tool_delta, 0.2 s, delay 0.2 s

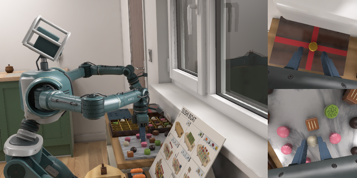R 16 510 1542, 0 100 0, 15 0 -99, 27. L 41 454 2134, 42 91 6, 14 0 -99, 46. Base. Camera 544, -1 18 98, 100 5 0

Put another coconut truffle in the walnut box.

R498491474500500500497
